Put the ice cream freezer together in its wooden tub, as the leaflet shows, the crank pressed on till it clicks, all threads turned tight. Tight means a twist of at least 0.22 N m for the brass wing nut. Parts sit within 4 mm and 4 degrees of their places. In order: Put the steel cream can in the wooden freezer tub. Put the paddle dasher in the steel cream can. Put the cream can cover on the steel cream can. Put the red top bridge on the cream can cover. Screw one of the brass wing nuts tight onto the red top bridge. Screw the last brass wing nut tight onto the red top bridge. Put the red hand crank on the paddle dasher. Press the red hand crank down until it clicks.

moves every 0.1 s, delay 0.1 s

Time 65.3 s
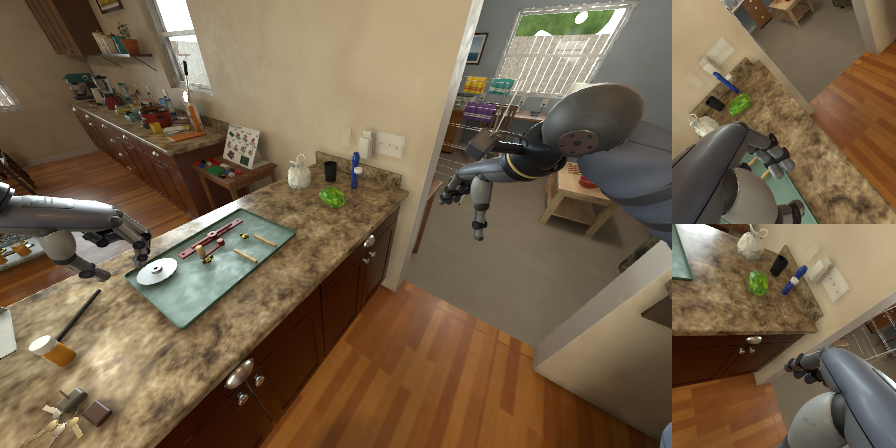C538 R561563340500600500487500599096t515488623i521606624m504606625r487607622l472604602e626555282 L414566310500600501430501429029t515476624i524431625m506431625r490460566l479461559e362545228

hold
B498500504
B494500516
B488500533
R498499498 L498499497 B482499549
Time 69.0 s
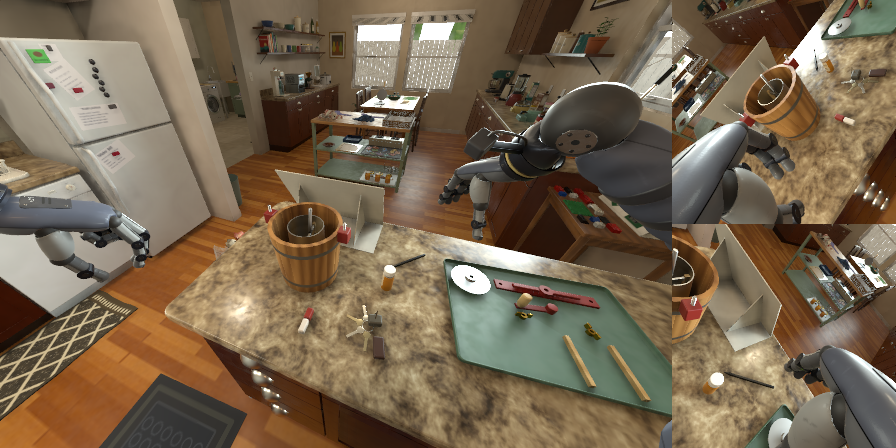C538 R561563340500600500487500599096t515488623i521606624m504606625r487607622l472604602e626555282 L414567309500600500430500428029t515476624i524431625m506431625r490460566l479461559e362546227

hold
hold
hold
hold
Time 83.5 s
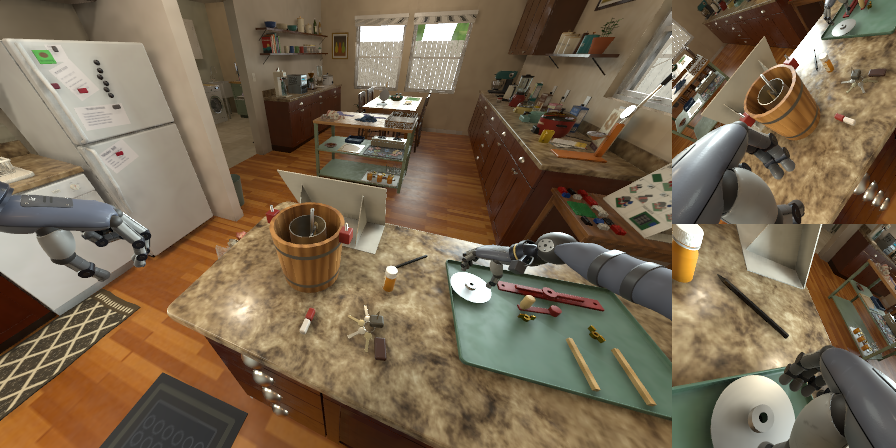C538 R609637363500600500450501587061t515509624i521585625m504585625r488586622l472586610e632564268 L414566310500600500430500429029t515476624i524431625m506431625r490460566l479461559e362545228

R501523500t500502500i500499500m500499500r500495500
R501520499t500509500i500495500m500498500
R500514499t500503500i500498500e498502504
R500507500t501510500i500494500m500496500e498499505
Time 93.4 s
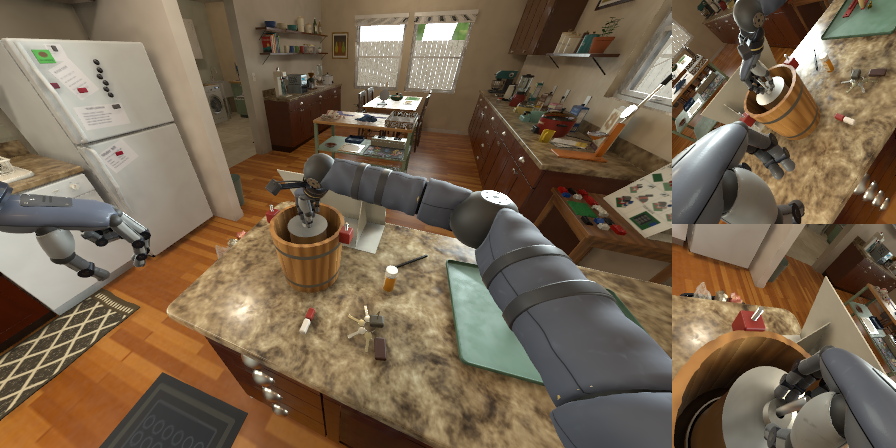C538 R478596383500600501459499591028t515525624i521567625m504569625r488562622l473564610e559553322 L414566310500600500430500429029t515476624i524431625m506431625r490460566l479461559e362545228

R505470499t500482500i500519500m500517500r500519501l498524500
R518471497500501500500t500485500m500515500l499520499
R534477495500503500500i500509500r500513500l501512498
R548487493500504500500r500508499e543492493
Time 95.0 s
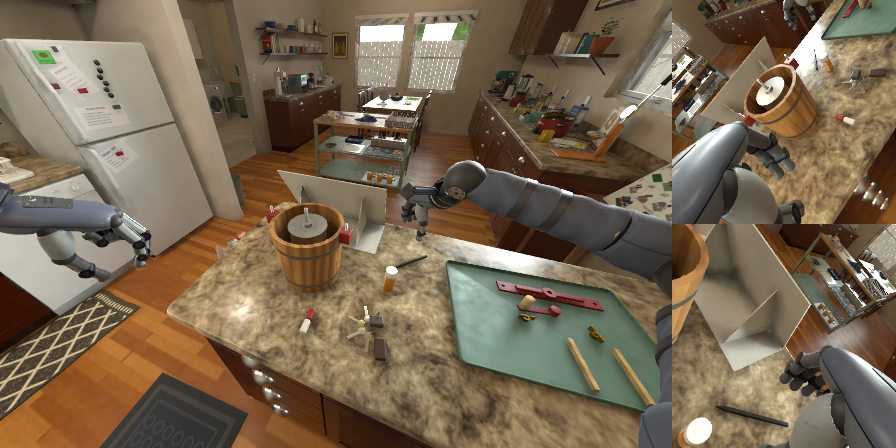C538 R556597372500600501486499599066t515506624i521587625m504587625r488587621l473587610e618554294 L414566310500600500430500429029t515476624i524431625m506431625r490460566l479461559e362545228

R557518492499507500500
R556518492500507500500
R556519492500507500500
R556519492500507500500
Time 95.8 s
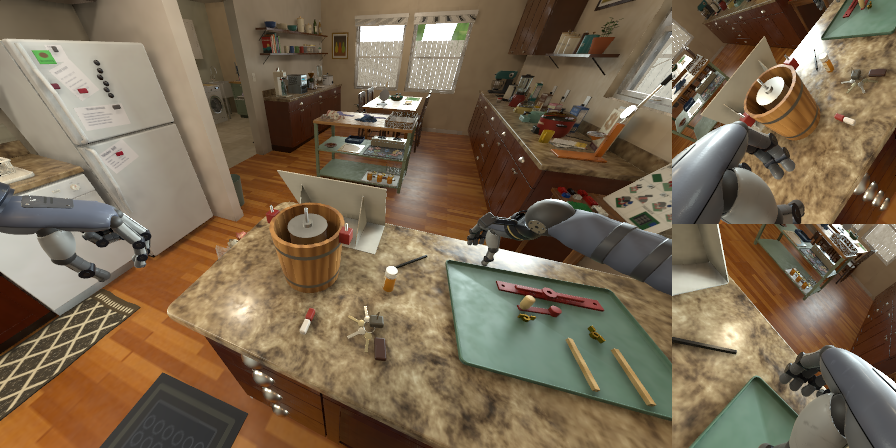C538 R605613365499600500507500600066t515506624i521587625m504587625r488587621l473587610e633558267 L414566310500600500430500429029t515476624i524431625m506431625r490460566l479461559e362545228

R556520492500506499500
R555520492500506500500
R555520492500506500500
R555520492500506500500
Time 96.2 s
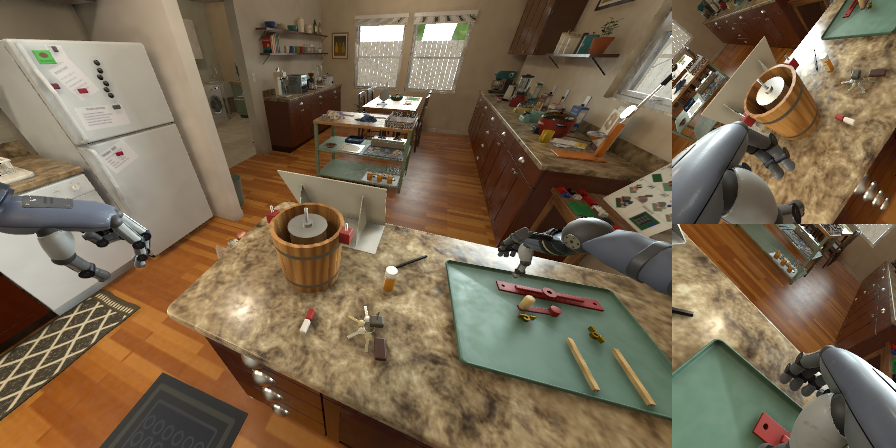C538 R629622361499600500516500599066t515506624i521587625m504587625r488587621l473587610e635558259 L414566310500600500430500429029t515476624i524431625m506431625r490460566l479461559e362545228

R555521491500506500500
R555521491500505499500
R554521492500505499500
R548519493500504500500
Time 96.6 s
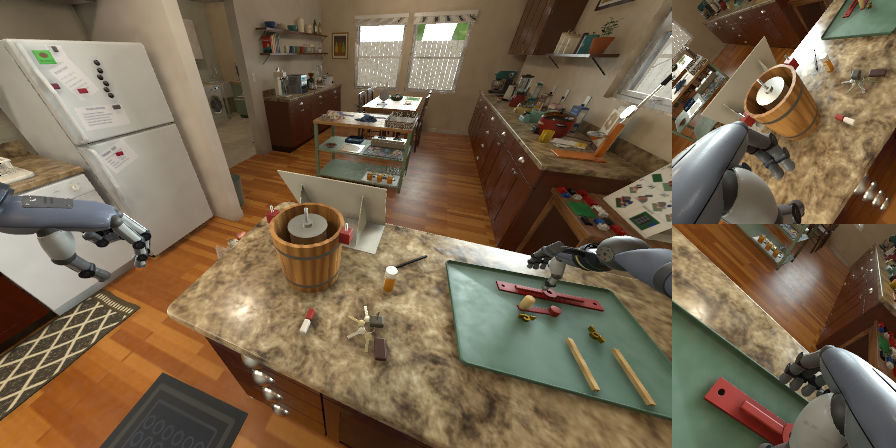C538 R653631358500600500524500597066t515506624i521587625m504587625r488587621l473587610e636559259 L414566310500600500430500429029t515476624i524431625m506431625r490460566l479461559e362545228

R539515495500503500500
R522508497e498502507
R507502499e499498503
hold
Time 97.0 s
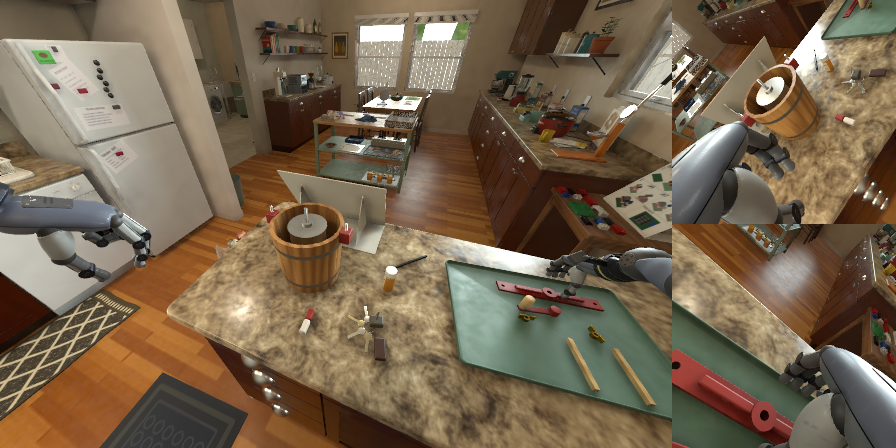C538 R667637356499600500527501596066t515506624i521587625m504587625r488587621l473587610e634561263 L414566310500600500430500429029t515476624i524431625m506431625r490460566l479461559e361545228

hold
R499510501500500499500t500506501i500496500m500496500r500496500l500499499
R499520502t500507501i500495500m500495500r500495500l500499499
R499524502t500506500m500495500r500495500l500499499
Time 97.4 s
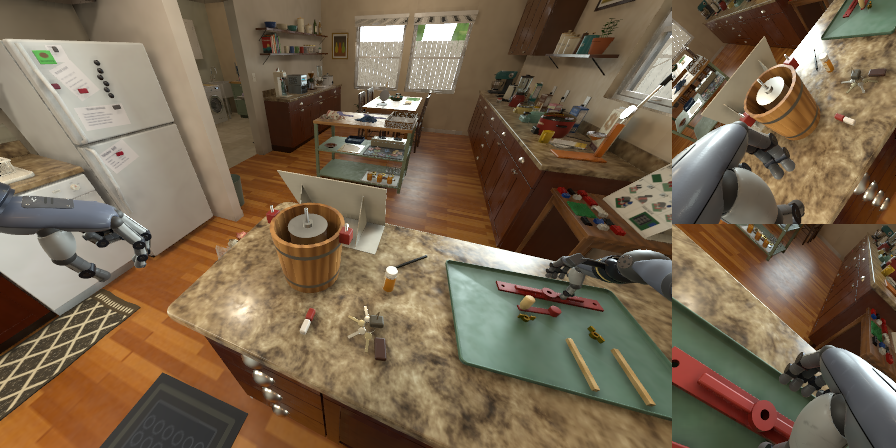C538 R667640356500600500527500596061t515509624i521585625m504585625r488585621l473585610e634561264 L414567310500600500430500429029t515476624i524431625m506431625r490460566l479461559e362545228

R500523501t500504500i500495500m500495500r500495500l499502499
R500519501t500499500i500499500m500499500r500496500l499502498
R500514500t501507499i500495499m500497499l499498498
R500508499t500502500i500498500m500498500l499504498
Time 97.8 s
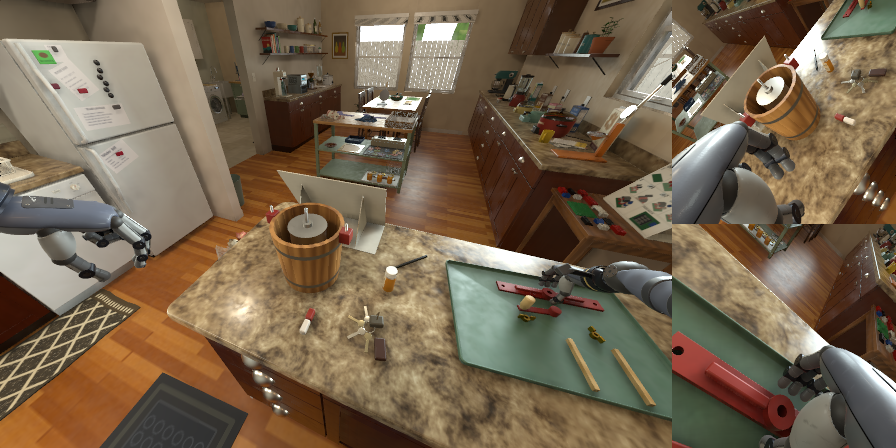C538 R667649356500600500527500596053t515513625i521581625m504581625r488580622l473583610e632565268 L414567310500600500430500429029t515476624i524431625m506431625r490460566l479461559e362545228

Rt501508499i500495500m500497500l499498499
Rt500498500i500500501m500499500
R500499500t500498500
Rt499502500i500496500m500496500r500496500l500496500
R500499500t500511500i500487499m500488500r500488500l500489500
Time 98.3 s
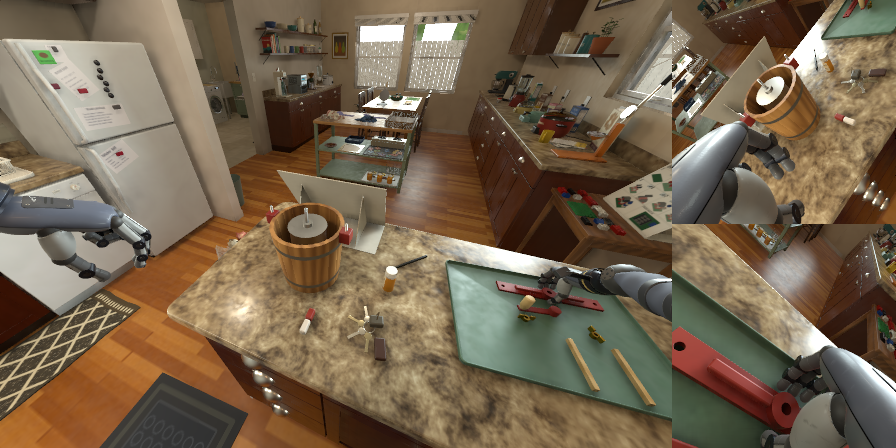C538 R667650356500600500527500596046t515517624i521578626m504578625r488579622l472581609e632566268 L414567310500600500430500429029t515476624i524431625m506431625r490460566l479461559e362545228

R501499501500499500500i500486499r500488500l500487500
Rt500510500i500490500m500488500r500488500l500487500
Rt500504499i500498499m500499499r500495500l501495500
R500500499t501518495i500492497m500498498
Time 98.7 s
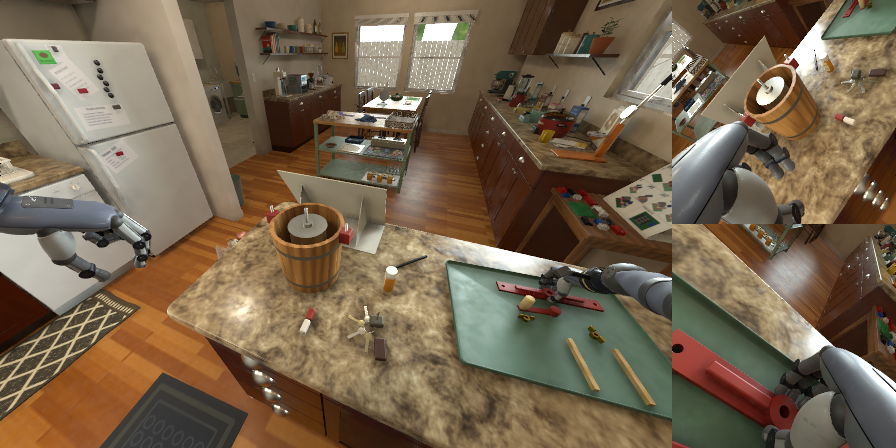C538 R667650357500600500527500596030t515523625i521568626m504568626r488566622l472568609e632566269 L414567310500600500430500429029t515476624i524431625m506431625r490460566l479461559e362545228

R500499499t502530490i499486495m500495497r500496499
Rt503532488i499484495m500492497
R500499500t502531488i499482495m500490497r500496499l500498500
Rm500489497r500497499
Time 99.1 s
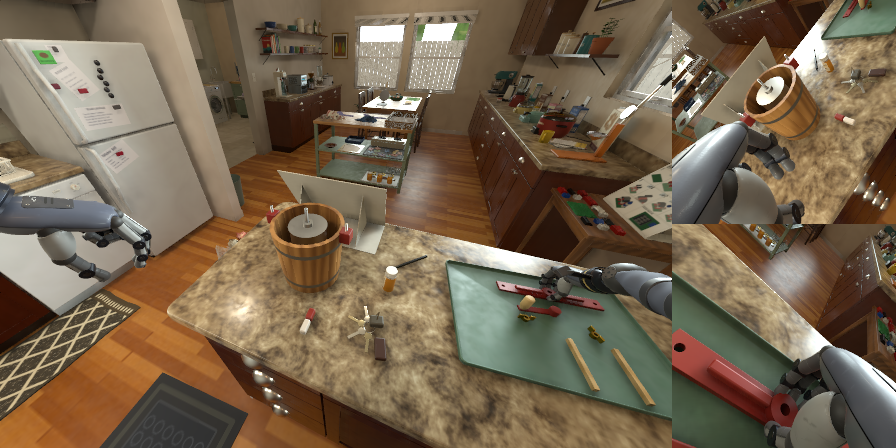C538 R667649357500600500526500596026t516527624i521567625m504569625r488562621l473566609e632566268 L414567310500600500430500429029t515476624i524431625m506431625r490460566l479461559e362545228

R501498500i499481494
hold
hold
hold
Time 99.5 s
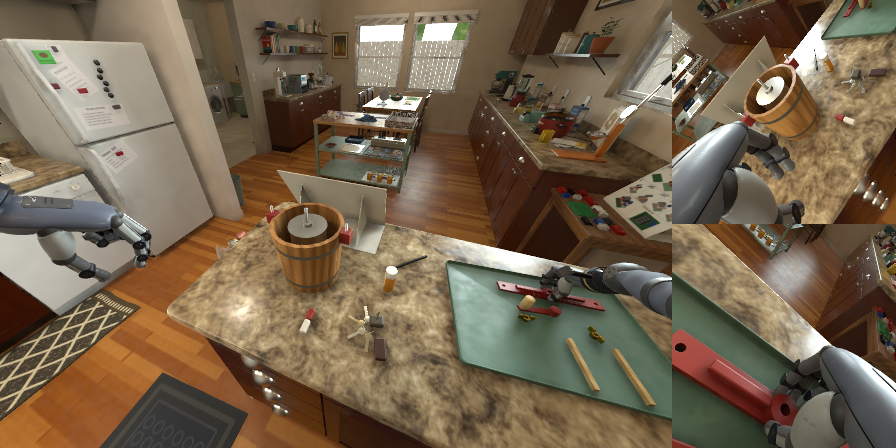C538 R667649356500600500526500596025t516528624i521567625m503569625r487561621l473564609e632566268 L414567310500600500430500429029t515476624i524431625m506431625r490460566l479461559e362545228

hold
R499490500
R498480501
R491468502
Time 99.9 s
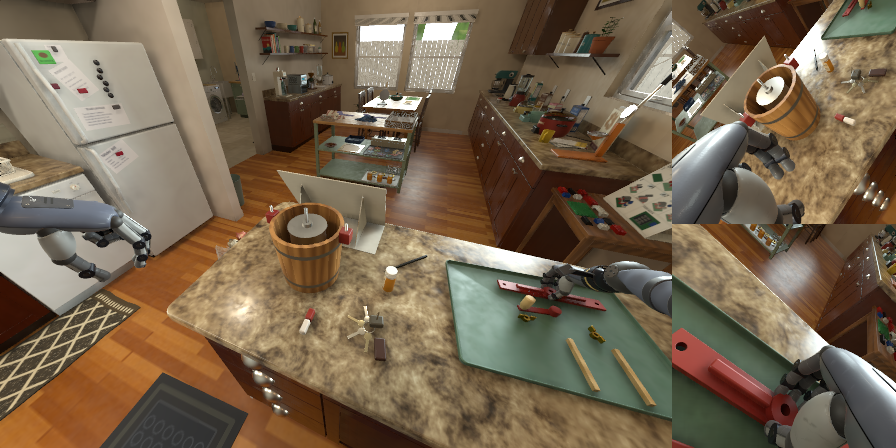C538 R667647356500600500526500596025t516528624i521567625m503569625r487561621l473564609e632565267 L414567309500600500430500429029t515476624i524431625m506431625r490460566l479461559e361545228

R481461503
R468460505
R457463508500501500500
R449467511
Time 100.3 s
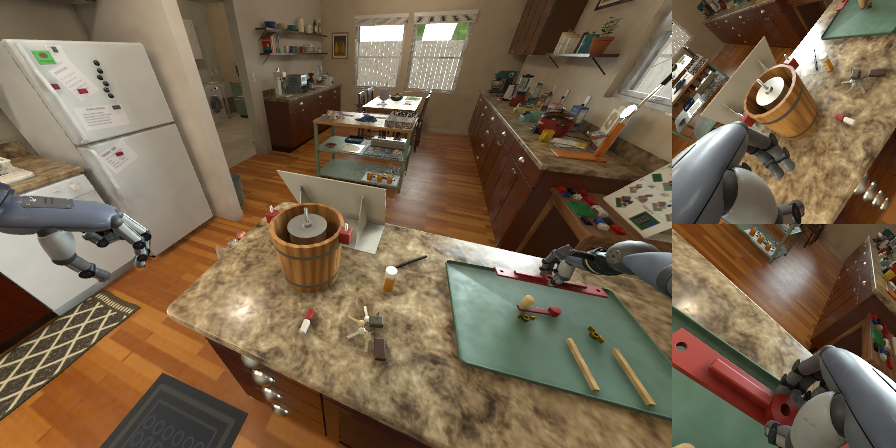C538 R657632358500600500527500596025t516528624i520567625m503569625r487561621l473564609e635560261 L414566310500600500430500429029t515476624i524431625m506431625r490460566l479461559e361545228

R447471511500501500500
R445474511500501500500
R444475511t501530489m502488496
R443477511500501501500
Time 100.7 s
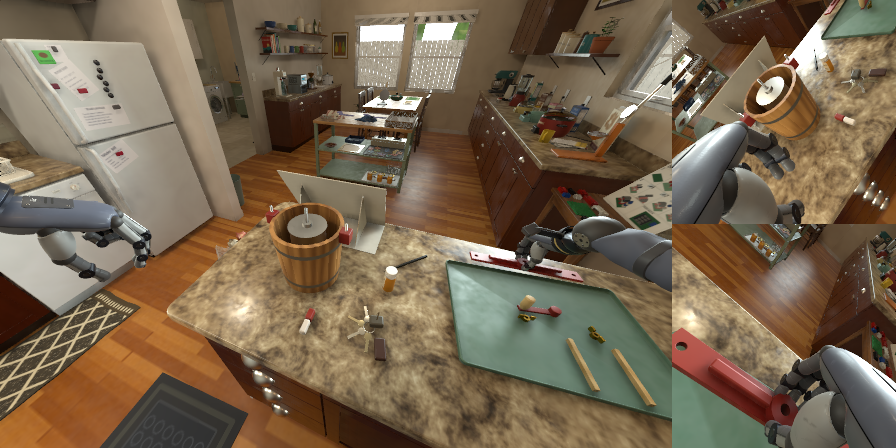C538 R634620363501600500529500596025t516528624i520567625m503569625r487561621l473564609e635558260 L414567310500600500430500429029t515476624i524431625m506431625r490460566l479461559e361545228

R443479511e494497520 Le501500500
R442480511500501500500
R443479512
R442482511499501500500
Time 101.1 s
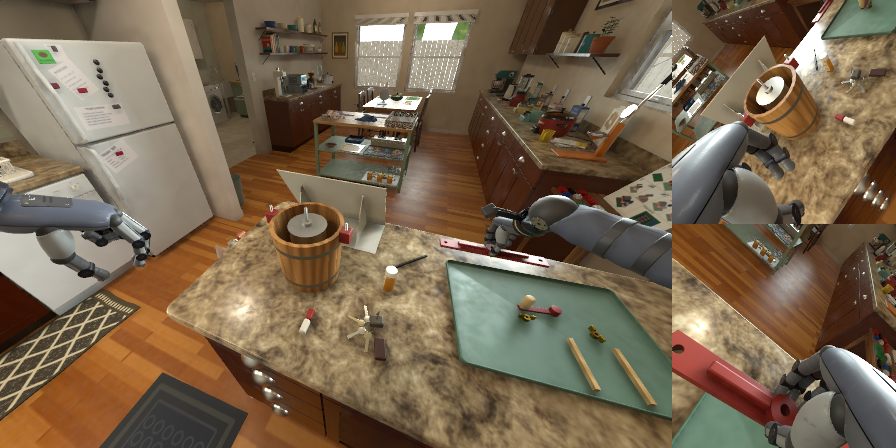C538 R609611368501600501530499595026t515527624i521567625m504569626r487561621l473564609e633557268 L414566310500600500430500429029t515476624i524431625m506431625r490460566l479461559e362545228

R442482511
R442482511500501500500
R442483511500501500500
R442483511500501500500e473494537
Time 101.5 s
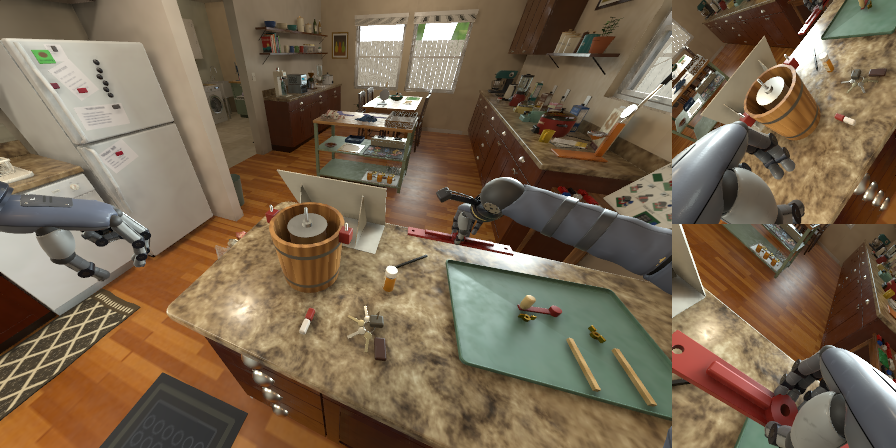C538 R584604373501600500532500595026t515527624i521567625m504569626r487561621l473564609e626556282 L414566310500600500430500429029t515476624i524431625m506431625r490460566l479461559e362545228

R442484511500501500500e470490537
R442484511500501500500
R442484511500501500500
R441484511500501500500
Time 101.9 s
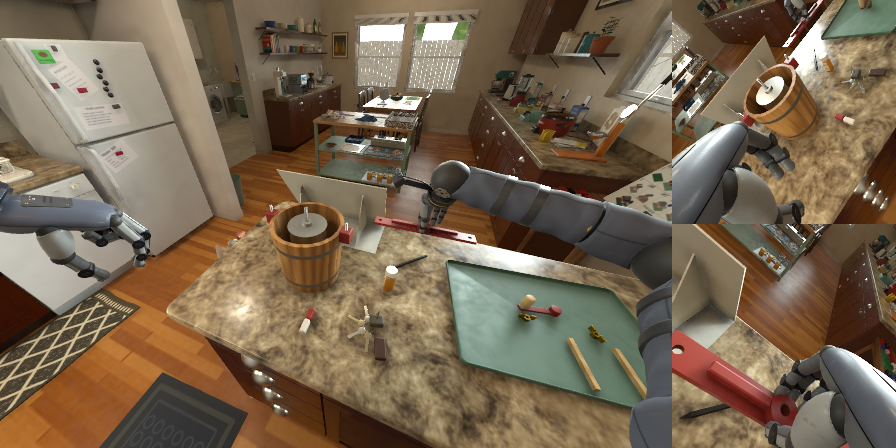C538 R559597378501600500533500594026t515527624i521567625m504569626r487561621l473564609e613553298 L414566309500600500430500429029t515476624i524431625m506431625r490460566l479461559e362545228

R442485511500501500500
R442485511e454489528
R442485511501501500500
R441486510
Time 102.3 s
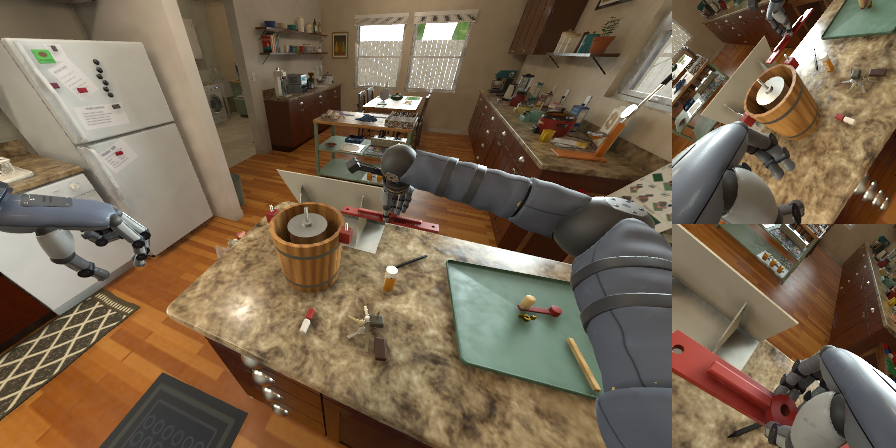C538 R534591383501600500535500594026t515527624i521567625m504569626r487561621l473564609e594550312 L414566309500600500430500429029t515476624i524431625m506431625r490460566l479461559e362545228

R441486510500501500500
R442486511500501500500e441491515
R442487511e440491510
R442487511501501500500e436491505
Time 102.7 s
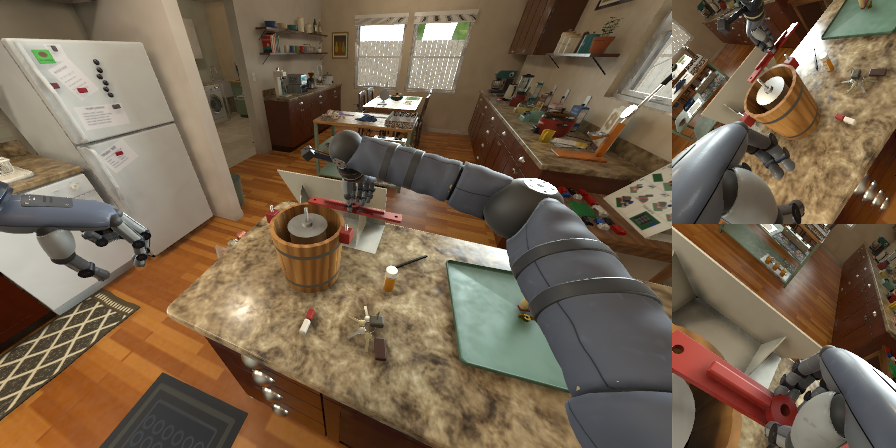C538 R509587388501600500536500593026t515527624i521567625m504569626r487561621l473564609e570547320 L414566309500600500430500429029t515476624i524431625m506431625r490460566l479461559e362545228

R443487510e435492499
R449488509e436494495
R458490508e443496491
R477494504e467497493
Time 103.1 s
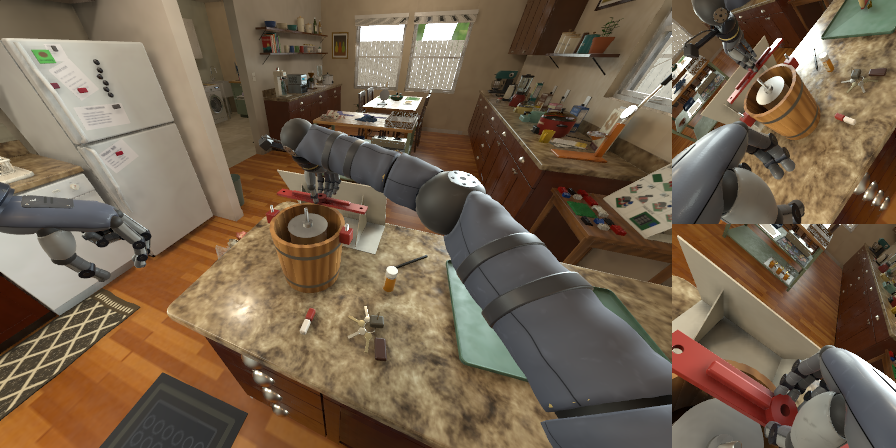C538 R485582392501600500537500593026t515527624i521567625m504568626r487561621l473564609e543544320 L414567309500600500430500429029t515476624i524431625m506431625r490460566l479461559e362545228

R494496501
hold
hold
hold
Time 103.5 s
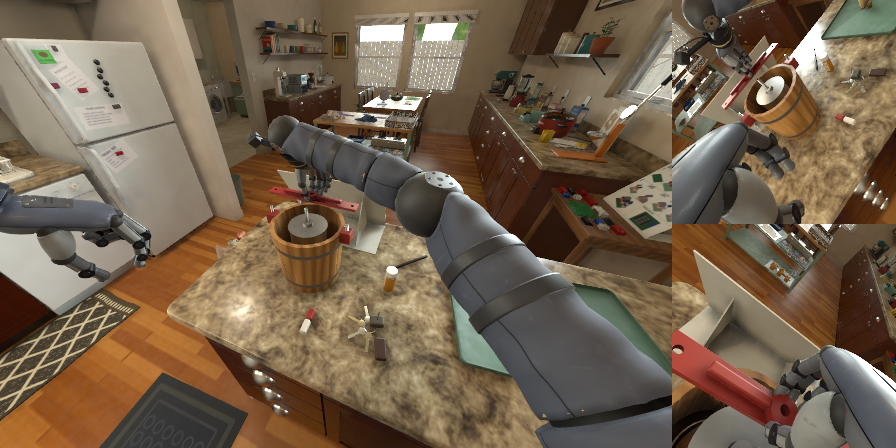C538 R481581393501600500537500593026t515527624i521567625m504568626r487561621l473564609e534544318 L414566310500600500430500429029t515476624i524431625m506431625r490460566l479461559e362545228

R500499500500501500500
R498498497
R497498492501501499500
R496498487502501499500
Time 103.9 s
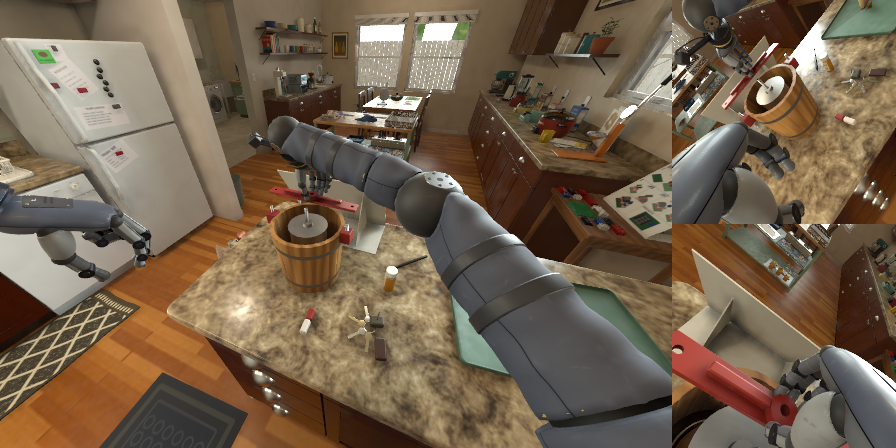C538 R481582393501600500538499592026t515527624i521567625m504568626r487561621l473564609e534544318 L414567309500600500430500429029t515476624i524431625m506431625r490460566l479461559e362545228

R494498483503501499500
R492498482502501498500
R492498484502501498500
R494498489
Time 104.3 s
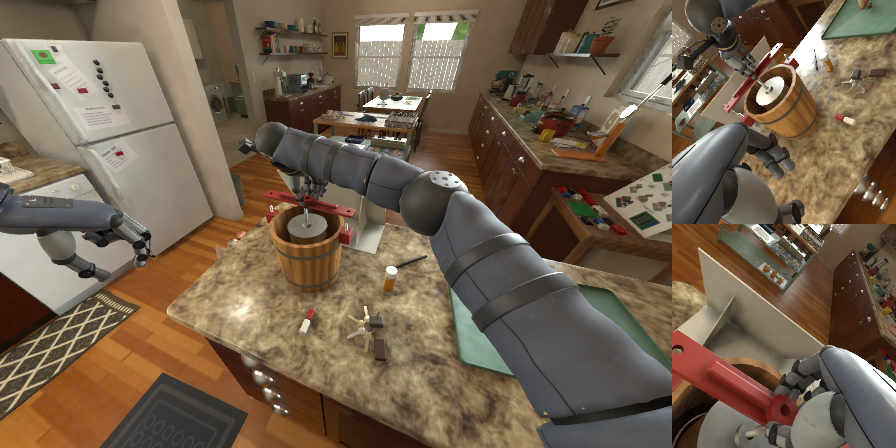C538 R478582386503600504540495592026t515527624i521567625m504568626r487561621l473564609e535543319 L414566309500600500430500429029t515476624i524431625m506431625r490460566l479461559e362545228

R498498493501501499500
R500501497
R500505499
R500508499
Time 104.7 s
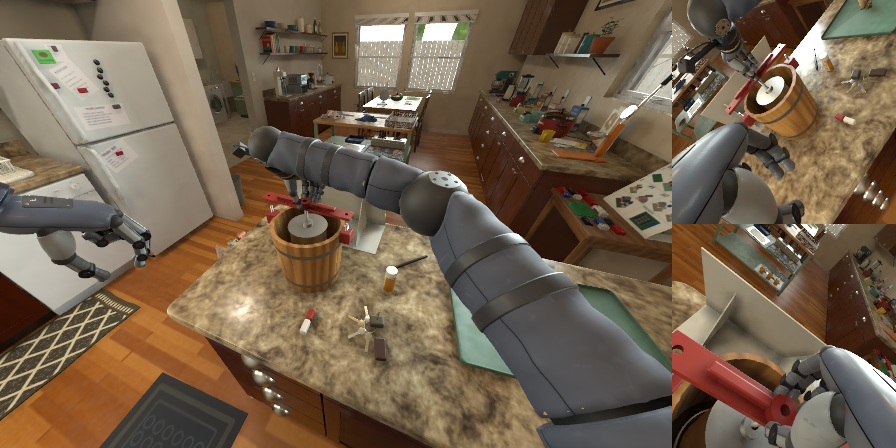C538 R477582384504600505540493591026t515527624i521567625m504568626r487561621l473564609e536544319 L414566310500600500430500429029t515476624i524431625m506431625r490460566l479461559e362545228

R501508499
R501507499
R501505499
hold
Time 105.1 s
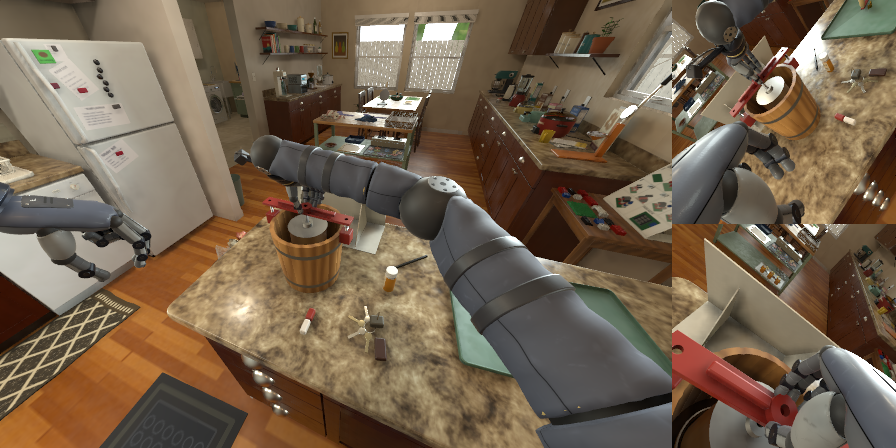C538 R477586384504600505540493591026t515527624i521567625m504568626r487561621l473564609e536546319 L414567309500600500430500429029t515476624i524431625m506431625r490460566l479461559e362545228

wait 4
R501498499
hold
R501497499
hold
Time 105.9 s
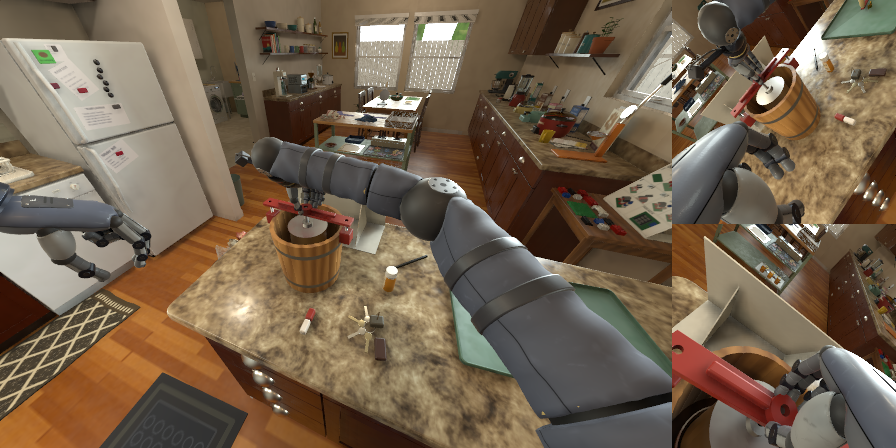C538 R477587384504600505540493591026t515527624i521567625m504568626r487561621l473564609e536546319 L414566309500600500430500429029t515476624i524431625m506431625r490460566l479461559e362545228

hold
hold
R500499499
R500501499500499500500
R500503499
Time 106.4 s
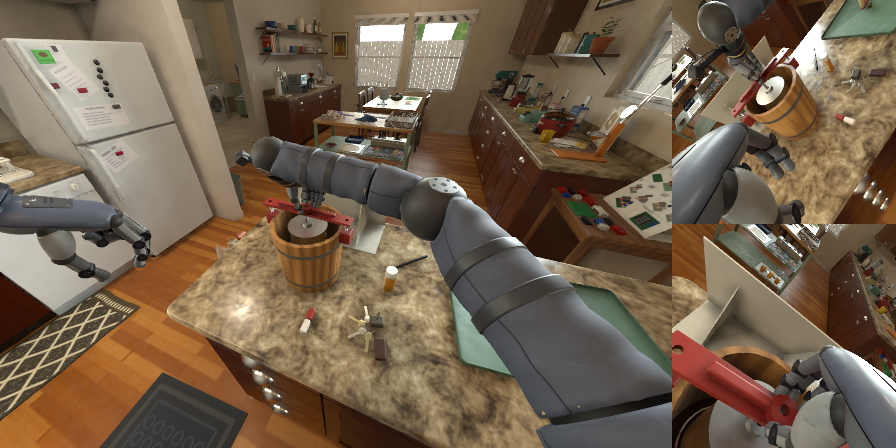C538 R477587384504600505540493591026t515527624i521567625m504568626r487561621l473564609e537546319 L414567309500600500430500429029t515476624i524431625m506431625r490460566l479461559e362545228

R501503500
R501504499
R501504499
R500504499e499498500
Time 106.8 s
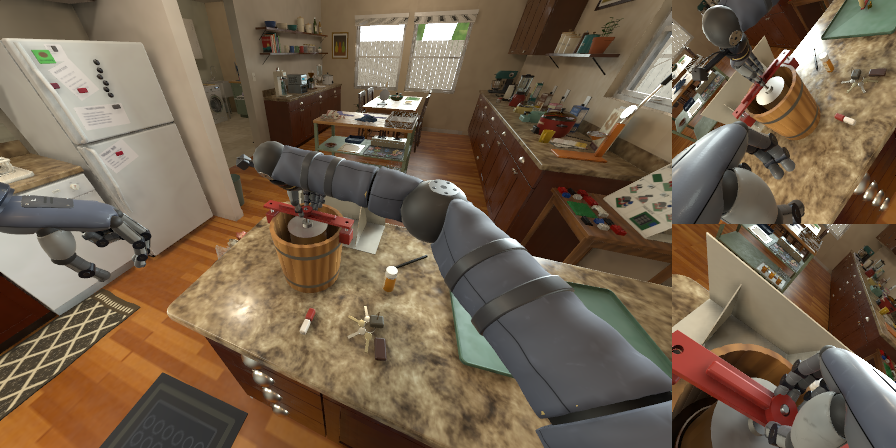C538 R477589384504600505540494592026t515527624i521567625m504568626r487561621l473564609e537547319 L414567309500600500430500429029t515476624i524431625m506431625r490460566l479461559e362545228

R500503499
R500503499
R500504499
R500504499
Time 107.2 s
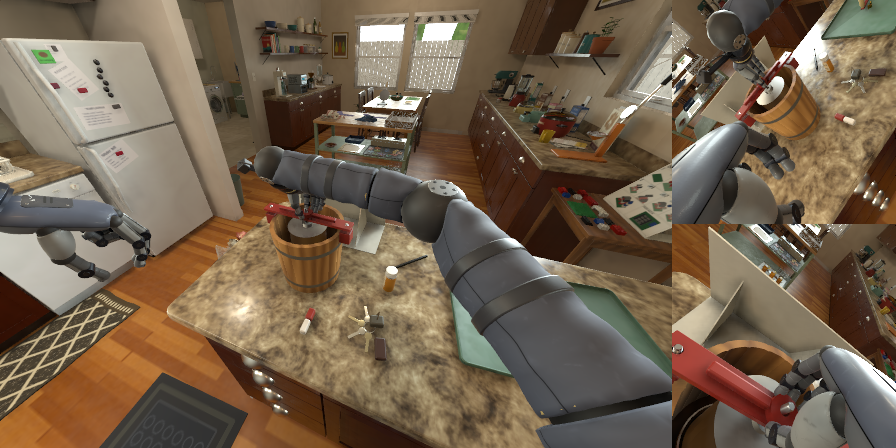C538 R477591384504600505540493592026t515527624i521567625m504568626r487561621l473564609e537547319 L414566309500600500430500429029t515476624i524431625m506431625r490460566l479461559e362545228

R500504499
R500504499
R501503499
R501501499
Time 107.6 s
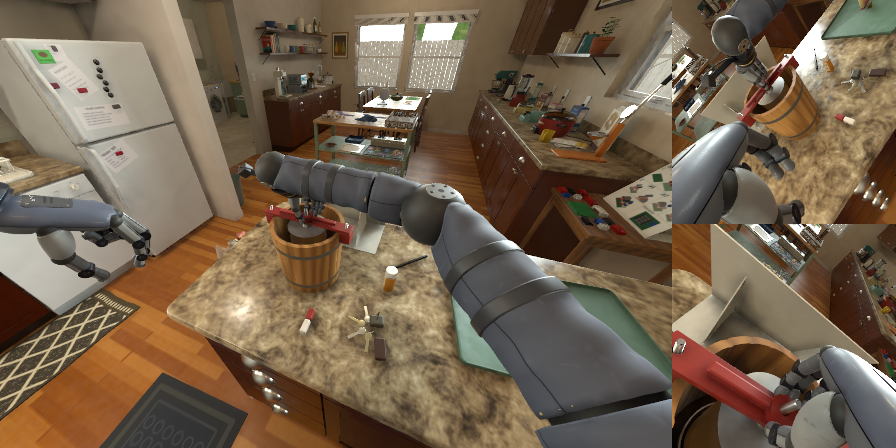C538 R477594384504600505540493592026t515527624i521567625m504568626r487561621l473564609e537549320 L414566309500600500430500429029t515476624i524431625m506431625r490460566l479461559e362545228

hold
hold
R500500499500501500500t500516496i500491498m500494498r500499500
Rt500501500i500499500m500499500r500499500
Rt500499500i500502500m500502500r500501500l500502500
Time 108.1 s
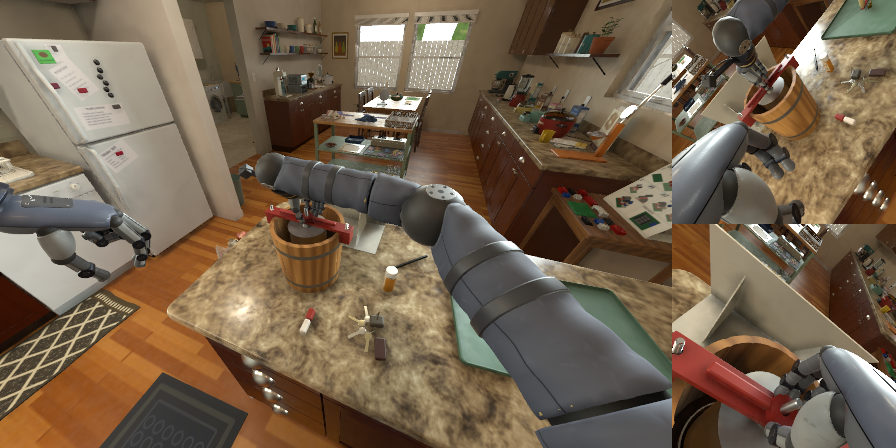C538 R477594384504600506540493591026t515526624i521567625m504569626r487562621l473564609e537549320 L414566310500600500430500429029t515476624i524431625m506431625r490460566l479461559e362545228

R500498499499499500500t500498500i500503500m500503500r500503500l500503500
R500491500t500497500i500504500m500504500r500504500l500505500
R500483500t500491500i500507500m500507500r500511500l500512500
R500479499t500485500i500515500m500514500r500514501l500518500
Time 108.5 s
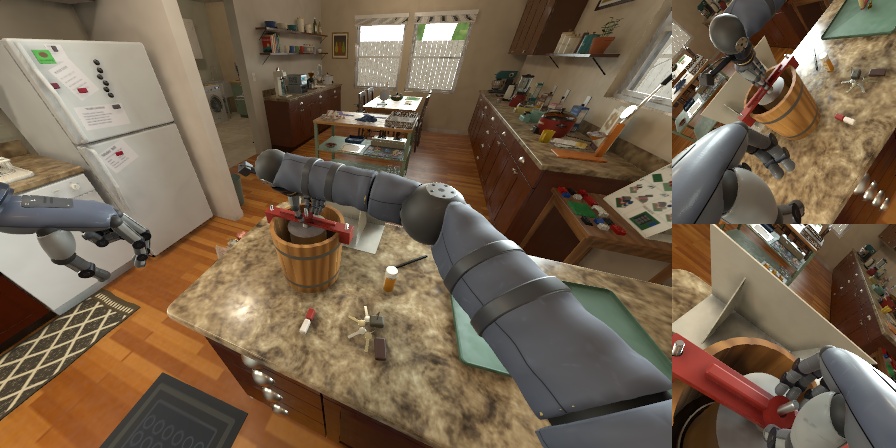C538 R477593384504600505540494592032t515524624i521570626m504572626r487564621l473567609e537549320 L414566310500600500430500429029t515476624i524431625m506431625r490460566l479461559e362545228

R500481500i500512500m500511500r500518500l500514500
R501489500
R501496500l500504500
hold
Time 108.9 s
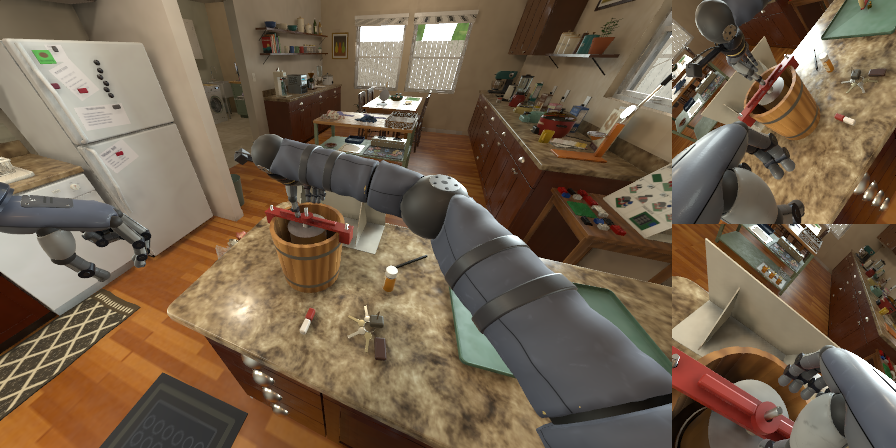C538 R477586384504600505540494592060t515510624i521584626m504585626r487584622l473584609e537545319 L414566310500600500430500429029t515476624i524431625m506431625r490460566l479461559e362545228

hold
R500500500
hold
Ri500501500m500499499
Rt500495501i498507501m500487495r500493499l500499500
Rt500488500i496514500m501469480r501473489l502482500
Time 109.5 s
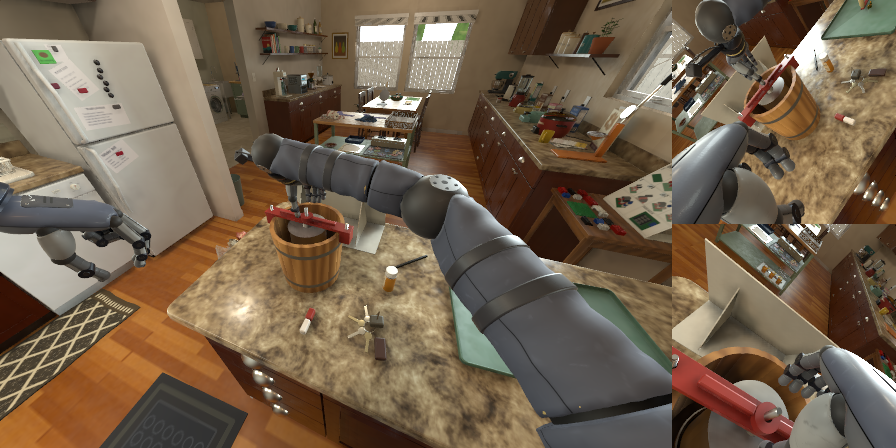C538 R477585384504600505540494592061t515509624i521585626m504584625r487585621l473587609e537545319 L414566310500600500430500429029t515476624i524431625m506431625r490460566l479461559e362545228

Rt500482499i495517499m502464462r502457465l505460486
Rt501484498i496514497m502473459r503464450l507454462
Rr502483458l505471455
Rl501492468
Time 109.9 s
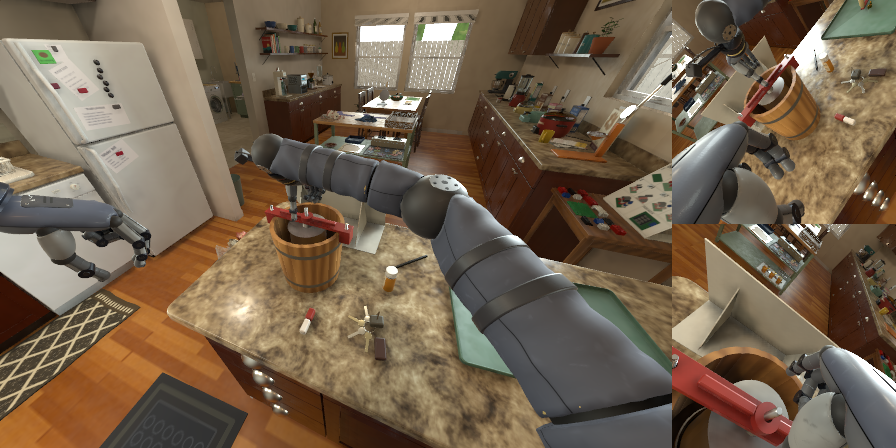C538 R477585384504600505540494592069t515490624i516604624m506545584r490540579l479540585e537545319 L414566310500600500430500429029t515476624i524431625m506431625r490460566l479461559e362545228

Rm500499494l500501485
Rm500500496r500500498l500502495
Rl500501497
hold
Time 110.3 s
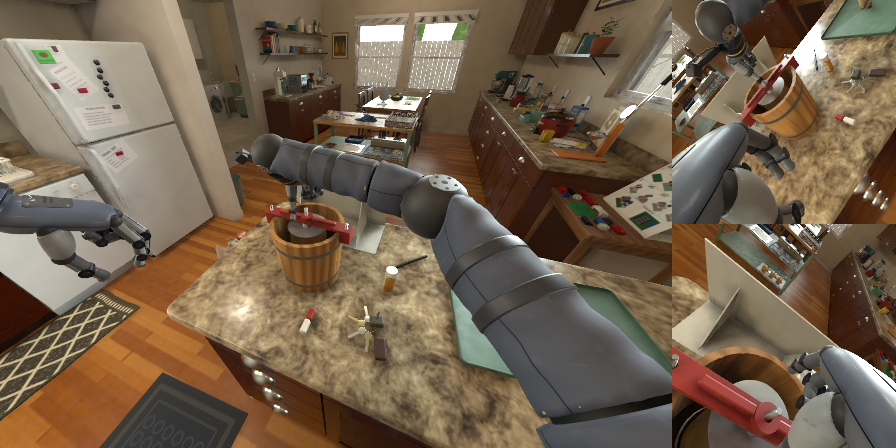C538 R477585384504600505540494592071t515488623i515605624m506543575r490540566l479539561e537545319 L414566310500600500430500429029t515476624i524431625m506431625r490460566l479461559e362545228

Rl500500499
R502499500t500503501i500492502
R512492496500503500500t500511501i500482502
R526484492500506500500t500511501i500483501
R542487488500509500500t500512500i500488500e539491504
R554496484500511500500t499511500i499489500e549495504
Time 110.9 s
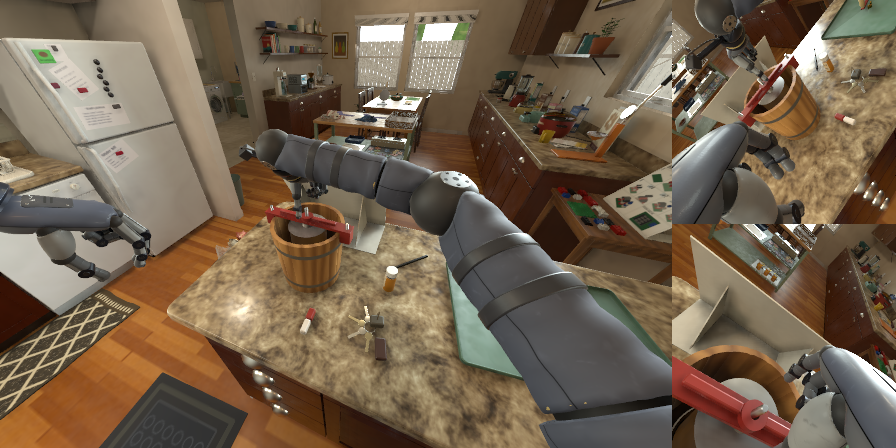C538 R483582382504600505543494590054t516497625i515590626m506543575r490540566l478539560e542544320 L414566310500600500430500429029t515476624i524431625m506431625r490460566l479461559e362545228

R559504483499512500500t499513500i499494500e554501501
R559509483499513500500t500513500i500495500e550500498
R558512483499514500500t500502500i500497500m500500499e547489493
R557513483499516500500t501510499i502486498m500500498r500501498l501500498e544478488
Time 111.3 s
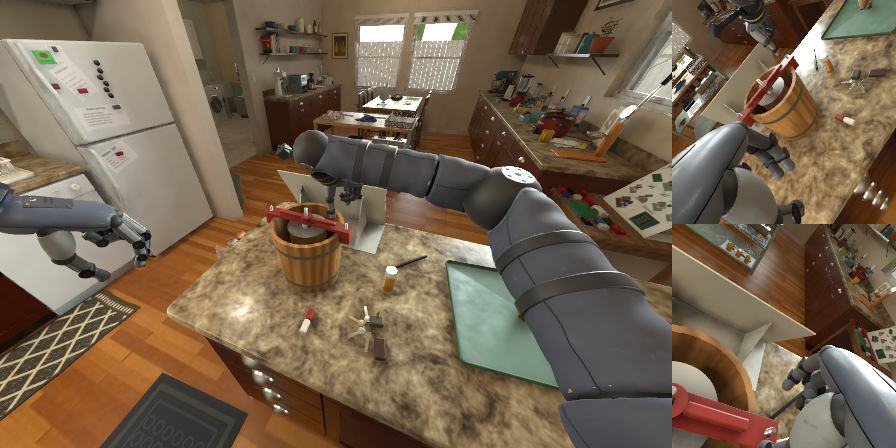C538 R506583375505600504559494581036t515511624i515581625m506543575r490540566l478539560e563543321 L414566310500600500430500429029t515476624i524431625m506431625r490460566l479461559e362545228

R558514482499517500500t500503500i500498500m500501500r500501500l501500500e541477485
R558515482499517501500t501512499i501489499m500500499r500500499l500500499e540487485
R558516483499517501500t500499500i499506501m500500501r500500501l500500501e538492484
R558516484499517500500e536495483
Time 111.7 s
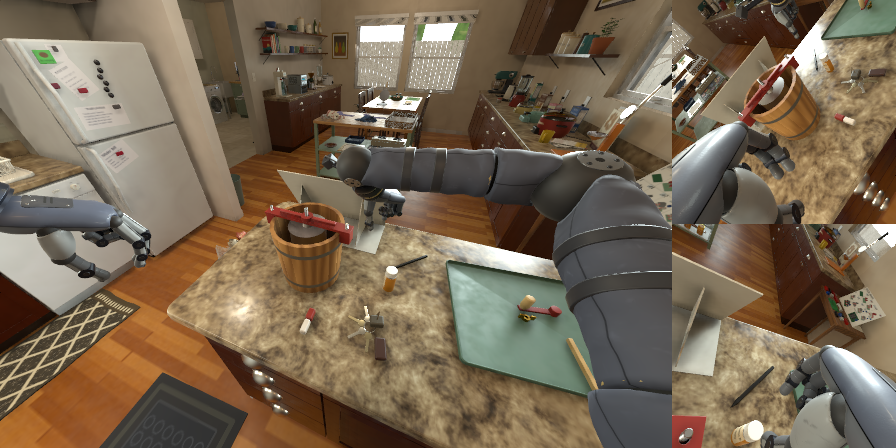C538 R531589368504600503576495565025t515518624i515573625m506544574r490540565l479539559e583535315 L414566310500600500430500429029t515476624i524431625m506431625r490460566l478461559e362545228

R557516484499517500500e536501482
R557517483499518500500
R557518483499519500500
R556518483499519501500
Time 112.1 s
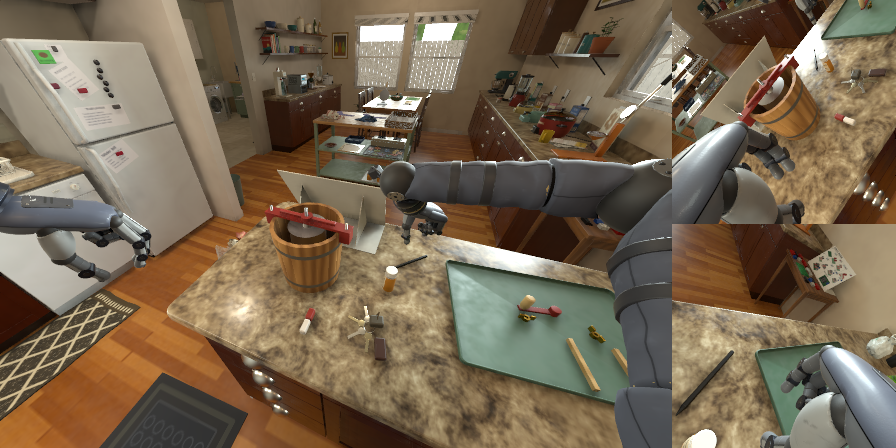C538 R556596361504600502590496543029t515516624i515578625m506543574r490540566l479539560e599536307 L414566310500600500430500429029t515476624i524431625m506431625r490460566l479461559e362545228

R556518483499519501500e530510478
R557518484500519500500
R556518484500519500500
R555519483500518500500
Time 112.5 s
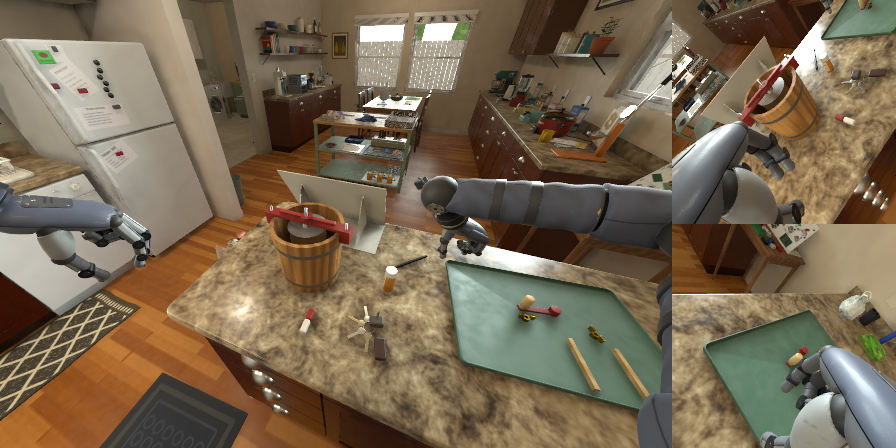C538 R581604353503600500599497516029t515516624i515578625m506543574r490540566l479539560e613541297 L414566310500600500430500429029t515476624i524431625m506431625r490460566l479461559e362545228

R556519483500518500500
R556519484500518500500e520510475
R556520484500517500500
R555519484500517500500
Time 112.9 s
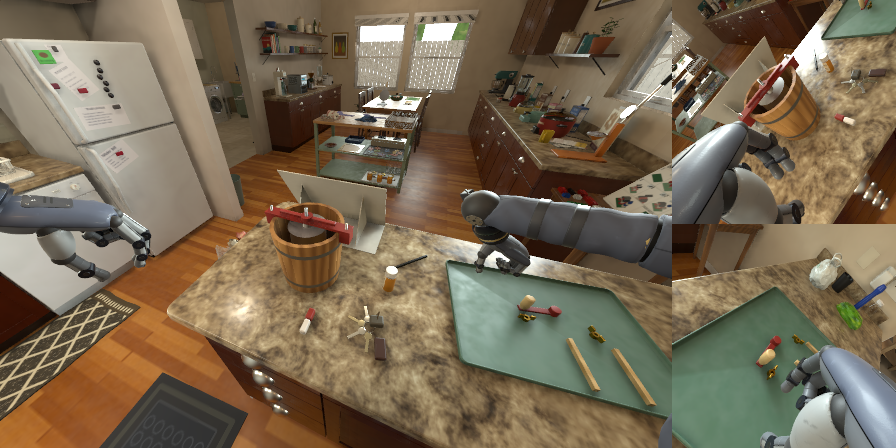C538 R605613346502600499599498488029t515516624i515578625m506543574r490540566l479539560e623547285 L414566310500600500430500429029t515476624i524431625m506431625r490460566l479461559e362545228

R555520483500517500500
R555519483501517500500
R555519483501516500500
R555520484500515500500
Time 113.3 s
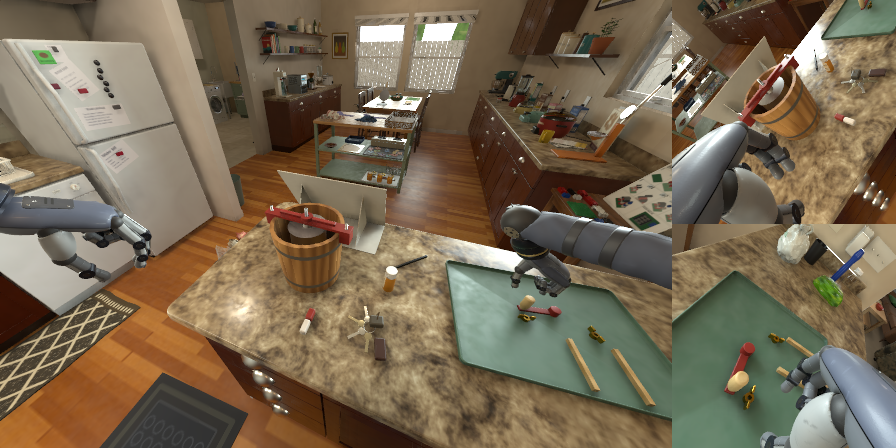C538 R626620340501600499594499466029t515516624i515578625m506543574r490540566l479539560e630552275 L414567310500600500430500429029t515476624i524431625m506431625r490460566l479461559e362545228

R555520484500514500500
R555520484501513500500
R555520484501513500500
R554520483501512500500
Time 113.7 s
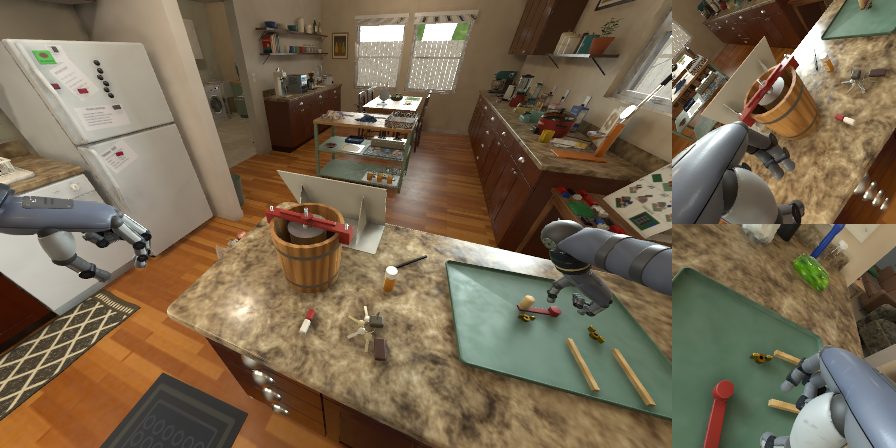C538 R653630332500600500583500444029t515516624i515578625m506543574r490540566l479539560e632555270 L414567310500600500430500429029t515476624i524431625m506431625r490460566l479461559e362545228

R549518485501510499500
R540515488500508499500e496504512
R523508494500505499500
R508501499
